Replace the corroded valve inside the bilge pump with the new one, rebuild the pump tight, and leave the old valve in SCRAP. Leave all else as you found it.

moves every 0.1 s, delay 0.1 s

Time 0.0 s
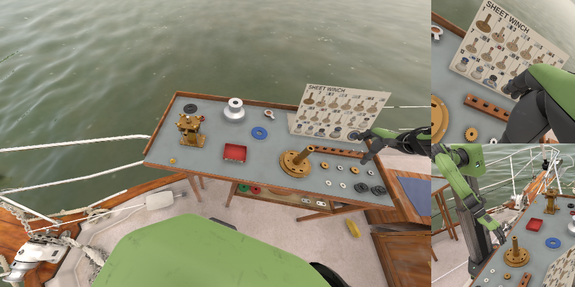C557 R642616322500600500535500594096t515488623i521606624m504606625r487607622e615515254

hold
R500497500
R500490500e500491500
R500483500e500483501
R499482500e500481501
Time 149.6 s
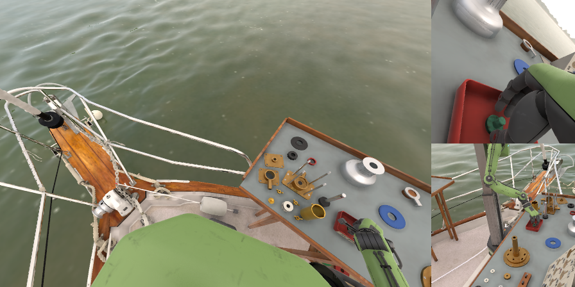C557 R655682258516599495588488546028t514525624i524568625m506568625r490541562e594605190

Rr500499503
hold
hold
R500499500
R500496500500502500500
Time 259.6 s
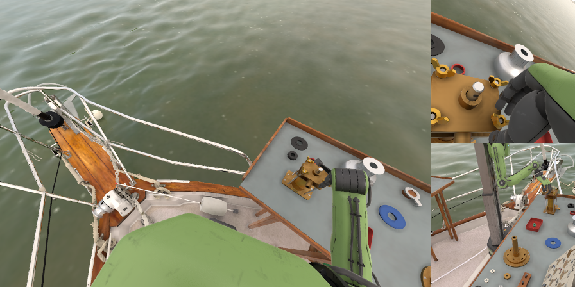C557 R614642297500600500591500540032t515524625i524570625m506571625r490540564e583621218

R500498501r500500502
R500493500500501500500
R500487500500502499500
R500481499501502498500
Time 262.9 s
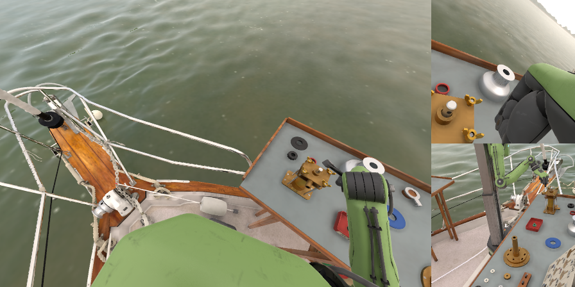C557 R617627294514599506589485544000t523545581i517548625m506544574r490540566e590616213

R504512505503490495500
R504514505503489495500
R503515505503489496500
R502518504503490497500
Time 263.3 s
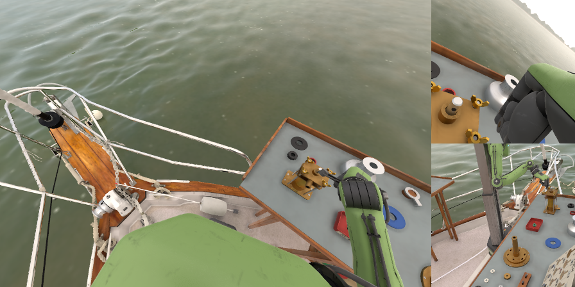C557 R619632296519597512580478556000t522544581i517548625m506544574r490540566e591614206

R501521502502491498500
R501520501501493499500
R501516500501495500500
R500509500
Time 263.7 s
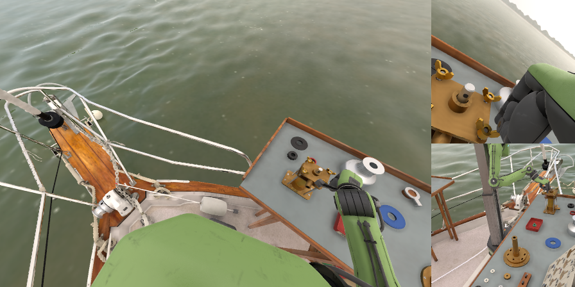C557 R620640297519597517572474564000t522544581i517548625m506544574r490540566e590613200

hold
hold
hold
R494500490500498500500
R487500481500496500500
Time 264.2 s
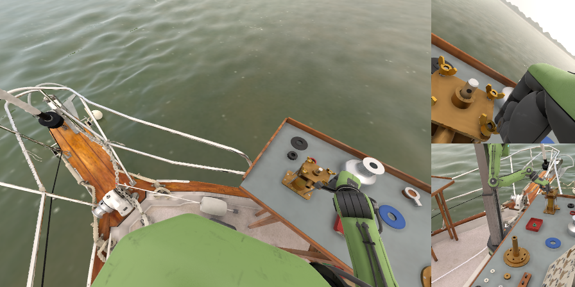C557 R619642297519597518571474565000t522544581i517548625m506544574r490540566e589613199

R483500483500494500500
R482500491500494500500i500498499
R483500504500495500500
R487500516
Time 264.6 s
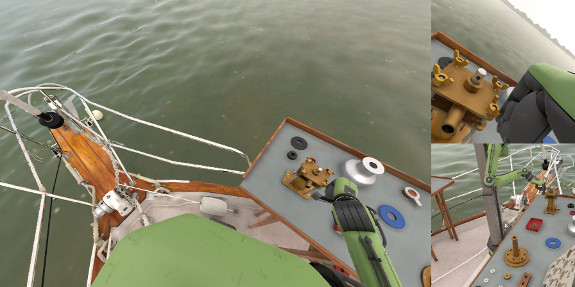C557 R613642292518597519566474571000t522544581i517551626m506544574r490540566e590608191

R495500524i500498500
R503500526500501500500
R511500520499503500500i500500501
R516501510499504500500i500499500
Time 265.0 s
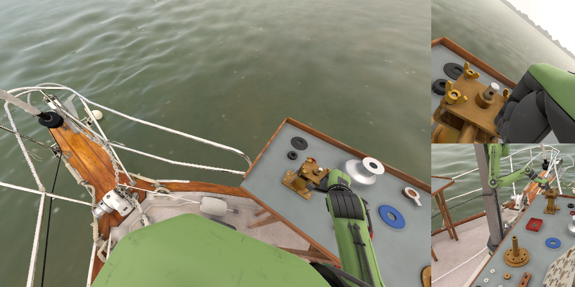C557 R612642300518597519566474571000t522544581i518545623m506544574r490540566e584616199

R516501497500504500500i500502501
R513500485501504500500
R505500477
R497500475500499500500i499501500
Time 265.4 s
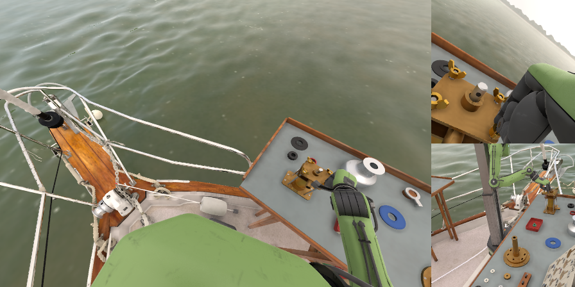C557 R617642299519597518569474567000t522544581i518547624m506544574r490540566e587615199

R489500480499496500500
R483500488499495500500
R482500501500495500500
R485500514
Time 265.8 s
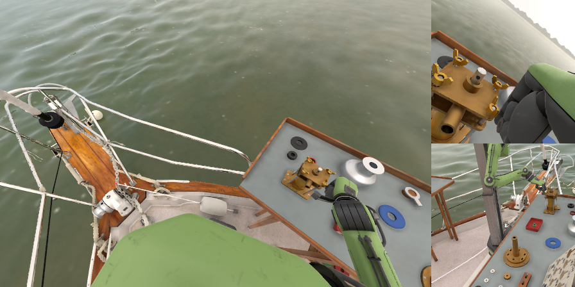C557 R613642292518597518566474571000t522544581i517546624m506544574r490540566e590608191

R494500523i500501500
R503501525i500501500
R510501520500502500500
R515500511500504500500
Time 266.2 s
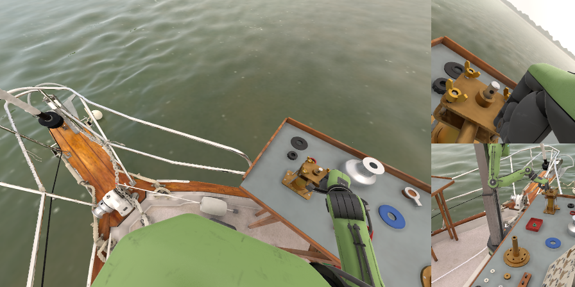C557 R612642300518597519565474571000t521543581i518543623m506544574r490540566e584616199

R516500499500505500500
R513500487500505500500i499504501
R507501478
R499501474500500500500i499504502
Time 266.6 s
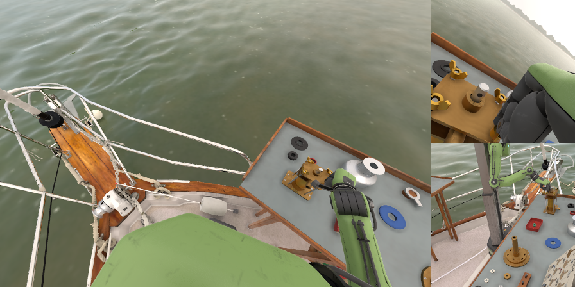C557 R618642298519597518570474567000t521543581i518546624m506544574r490540566e587615200

R490501477500496500500i499505501
R483500485500494500500i499501500
R481499499500495500500i500499500
R484499512500497500500i500495499
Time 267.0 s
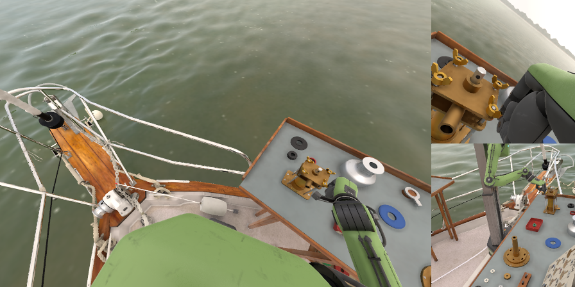C557 R613643292518597519566474571000t522544581i516556627m506544574r490540566e590608191

R491500522
R498500528i500498499
R506501524500502500500i499500500
R514501515500504500500i500501500
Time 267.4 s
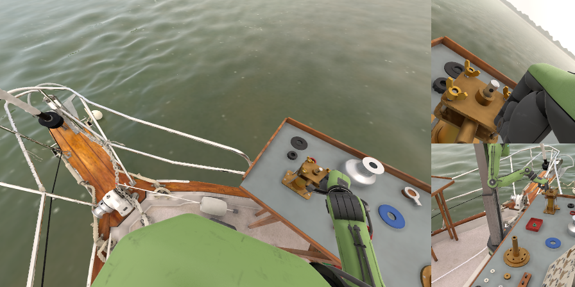C557 R612642299518596519565474571000t522544581i518545623m506544574r490540566e585616198

R517501500500504500500i499503501
R515501487500504500500i500501501
R508500478
R499500475
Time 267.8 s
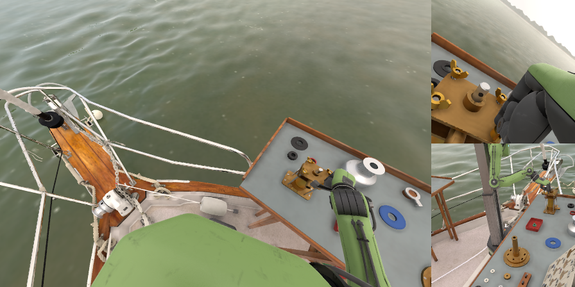C557 R617643299519597518569474567000t522544580i517548625m506544574r490540566e586615200

R491500478500497500500i499500500
R484501484500495500500
R482500497500495500500i500497499
R483499510500496500500
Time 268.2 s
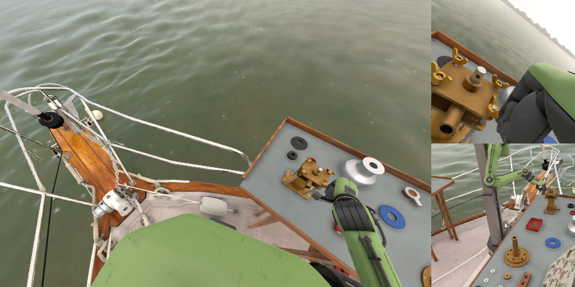C557 R614643291518597519566474570000t522544581i517551626m506544574r490540566e590608191

R490500520i500496499
R499500525499500500500i500497499
R507500522497502499500
R513500515495504499500
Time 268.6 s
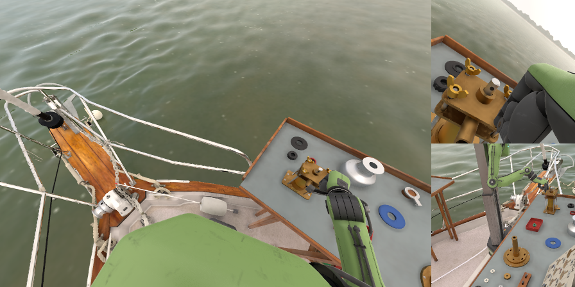C557 R612643299518597518565475572000t522544580i518544623m506544574r490540566e584616198

R515500504494505499500
R514500496494505499500i499504501
R512498492493505499500i499504501
R510497492493504499500
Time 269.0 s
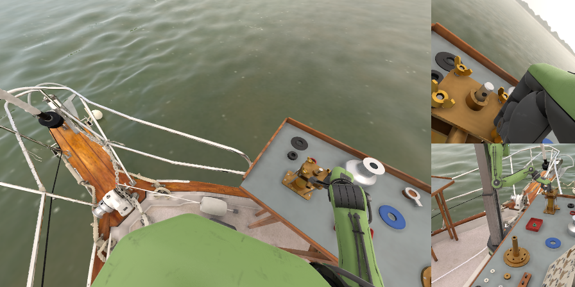C557 R617643300519598509569480569000t522544581i518545624m506544574r490540566e584618205

R506498493493502499500i499503501
R502499494494501499500i499504501
R499499496496500500500i499504501
R499499498i499504501
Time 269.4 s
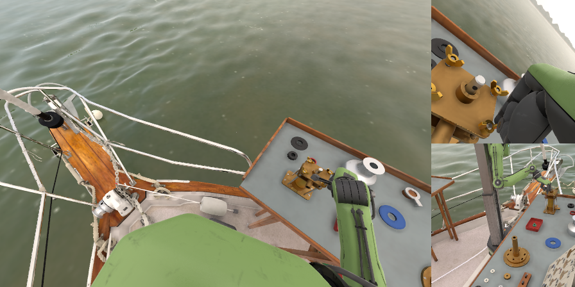C557 R619642297520598499571486569000t522544581i517547624m506544574r490540566e585618209

Ri499504501
R500500499i499503501
R499500498i499504501
R497500495i499502501
R494500492
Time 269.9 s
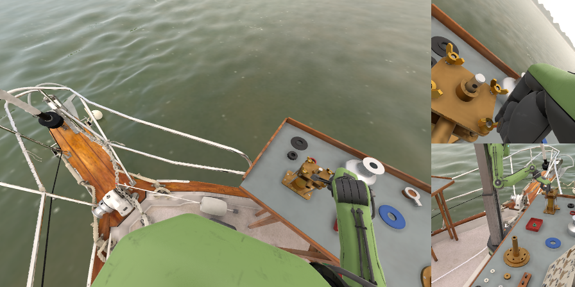C557 R619642297520598498571486569000t522544581i517550625m506544574r490540566e585618209

R491500489500499500500i500498500
R490500489
R491500489500498500500i501491498
R490500490i502488497
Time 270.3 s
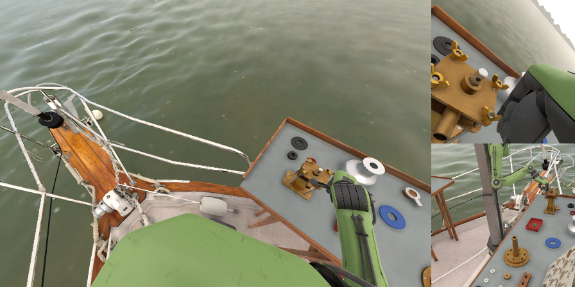C557 R616642293520598499570486570000t522544580i515560627m506544574r490540566e585617204

R490500490499499500500i502484496
R491500491499499500500i503479495
R492500492i504474494
R492500492i505472493
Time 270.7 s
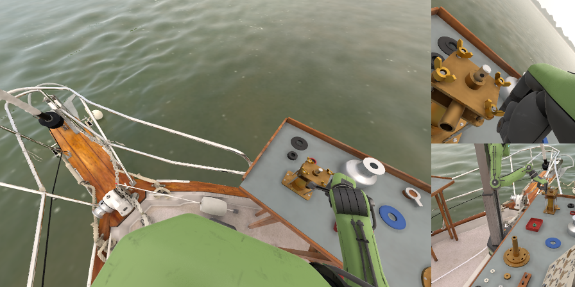C557 R614642291521598499569486571000t522544580i514568628m506544574r490540566e584616201

R492500492500499500500i505469492
R491500492i505467490
Ri504465489
R490500492i506463488
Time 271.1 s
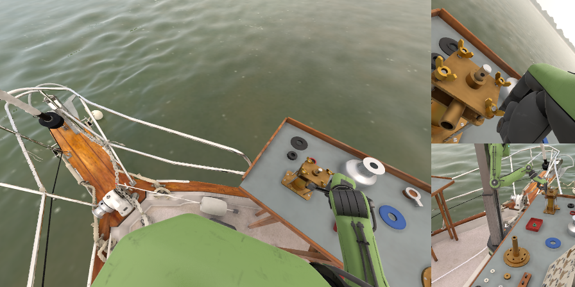C557 R613642291521598500568485572000t522544580i515568629m506544574r490540566e584616200

Ri505461487
R491500491i505459485
Ri508457484
hold
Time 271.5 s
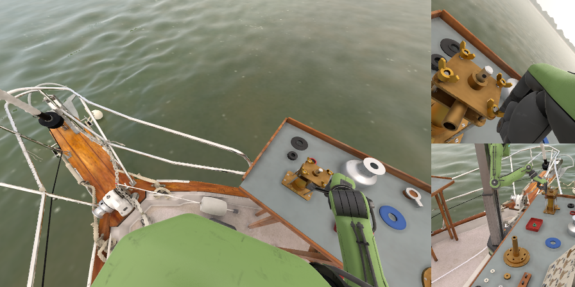C557 R612642291521598501567485572000t522544581i514569629m506544574r490540566e584616199

Ri508456484
hold
hold
R501500497499503500500i508456484
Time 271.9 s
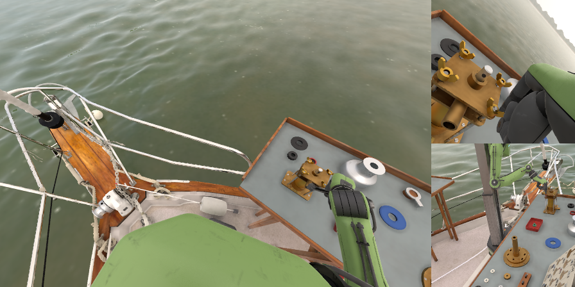C557 R612642291521598501567485572000t522544581i514569628m506544574r490540566e584616199

R510500503499505500500i509454483
R514499506499506500500i508460484
R513494506499506500500i507468485
R507484503500506500500
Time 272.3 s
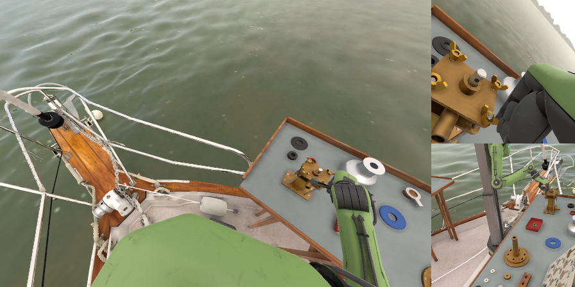C557 R617642294520598499571486569000t522544580i517547624m506544574r490540566e585617205

R501475501500506500500i505479487
R499473502501505500500i503488493
R499478507i499503501
R498487513503498499500i499507504
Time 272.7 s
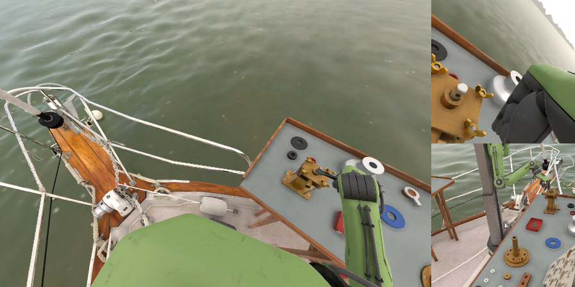C557 R620633296520598497577486562000t521542581i520534619m506544574r490540566e589617213

R496495518505494499500i499507503
R493499526507490498500i499507503
R490500533510488498500i499506502
R489500537511488498500
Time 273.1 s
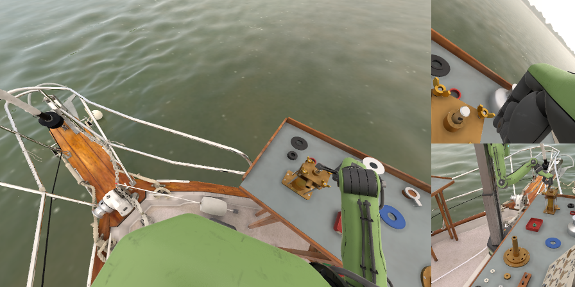C557 R618630304522597505571480567000t522544581i518543622m506544574r490540566e586619217

R489501538511490499500i499502501
R491503532509492499500i499502501
R494507522507494499500
R497516511504496500500
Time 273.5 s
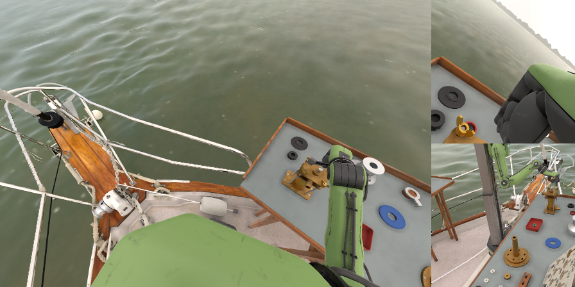C557 R614630319522595523560469573000t522544580i517548625m506544574r490540566e580623223

R498525504502497500500
R499526500501497500500
R500521499500498500500
R500511500500499500500
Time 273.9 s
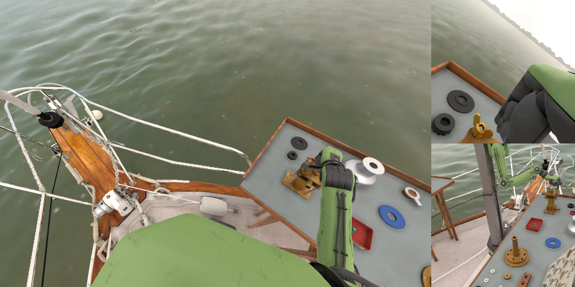C557 R613639323520594528556466575000t522544580i517548625m506544574r490540566e576624222

hold
hold
hold
R493500490500499500500
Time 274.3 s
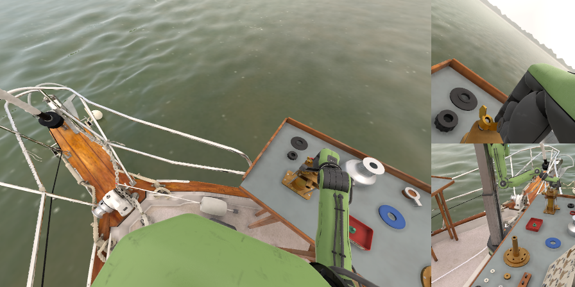C557 R613642323520594528555466576000t522544580i517548625m506544574r490540566e575625221

R486500482500498500500
R482499486500497500500
R482500497500496500500
R484500511500496500500i501496499
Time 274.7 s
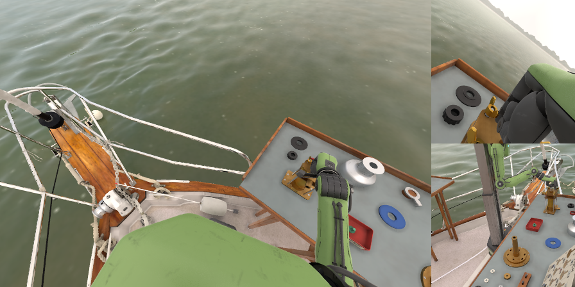C557 R608642318519594528553466578000t522544580i517551625m506544574r490540566e573625215

R489500521500497500500
R498500525
R506500524
R513500514500502500500
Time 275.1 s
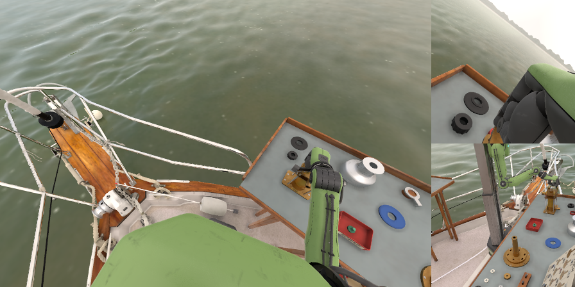C557 R605642326518594529550466579000t522544580i518543623m506544574r490540566e569627222

R517500503500503500500
R515501490500504500500i499504501
R510501481500503500500i499505502
R502500476i499504501
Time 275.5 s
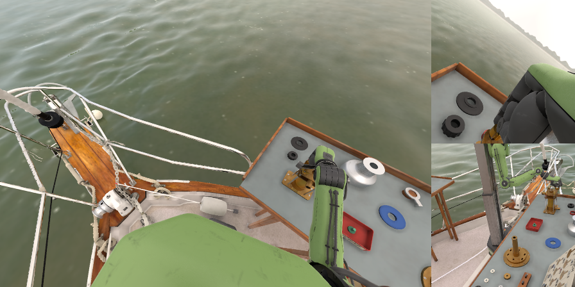C557 R611642325519594528554466577000t522544581i518547624m506544574r490540566e572626224

R495500476i499502501
R488501483500498500500
R484501494500497500500
R484500508500497500500i500495499
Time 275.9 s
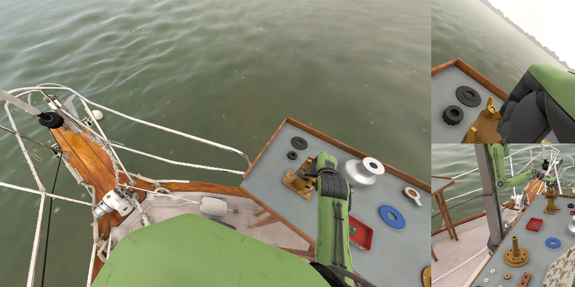C557 R609642318520594528553465577000t522544581i516556627m506544574r490540566e573625215

R487500519500497500500i500495499
R494500527i500496499
R501501528i500497499
R510501518500501500500
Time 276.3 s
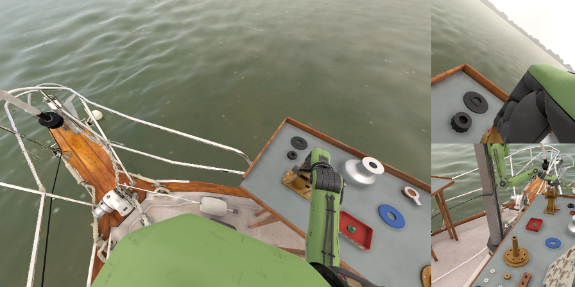C557 R606642325518594529550466579000t522544580i518544623m506544574r490540566e570627222

R517501505500503500500i499503501
R517500491500504500500
R511500481500503500500i499503501
R502500476500502500500
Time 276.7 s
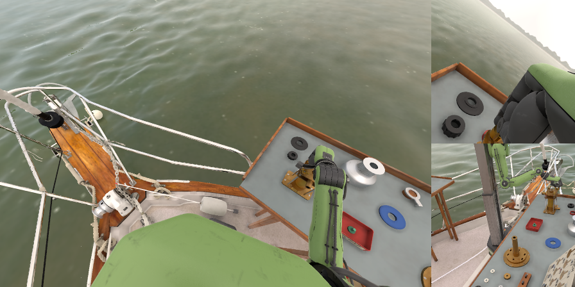C557 R610642327519594528553466578000t522544581i518546624m506544574r490540566e572626224

R495500476i500501500
R488500482500499500500
R484500492500497500500
R483500506500496500500
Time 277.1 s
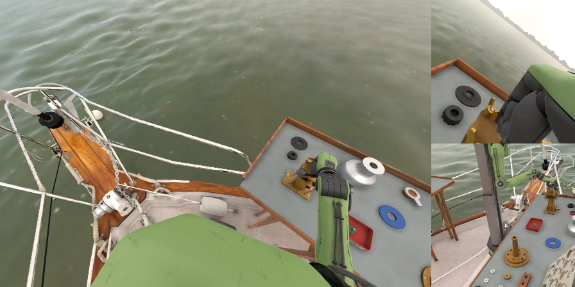C557 R608643318519594529553466577000t522544580i517547624m506544574r490540566e574625216

R486500518500496500500
R495500525i499502501
R503500525
R511501517500501500500
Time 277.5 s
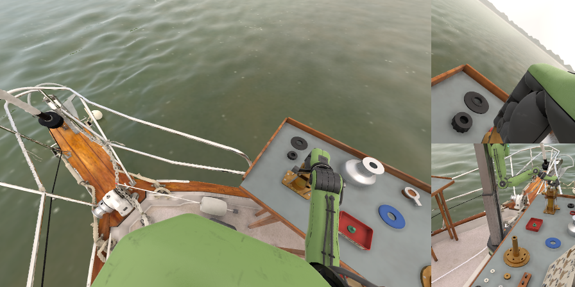C557 R605642325518594529550465579000t521543580i518544623m506544574r490540566e569627221

R516501507500503500500i499506502
R516500494500504500500i499506502
R512500483500503500500i499505502
R505501476500502500500
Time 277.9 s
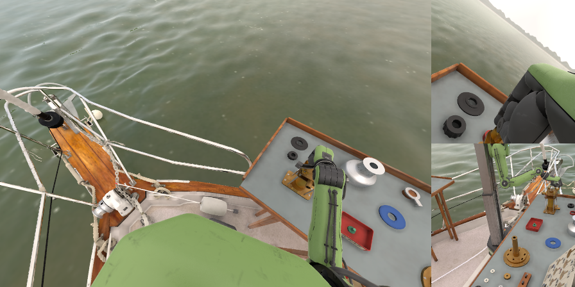C557 R611643326519594528553466577000t522544580i517547624m506544574r490540566e572626225

R497500475i499502500
R490500481499499500500
R485501491499497500500i500498499
R483501504500496500500i500499500
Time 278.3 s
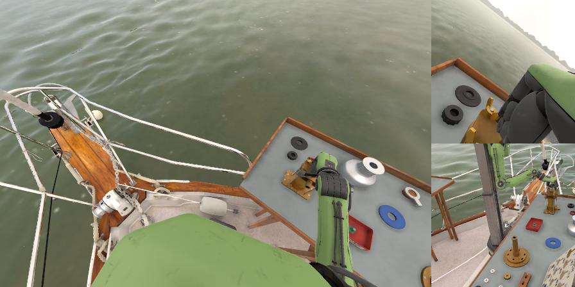C557 R609643318519594528553466578000t522544580i517550625m506544574r490540566e573625216

R485500516500496500500
R493500523i500501500
R502500525
R511500518499504503500
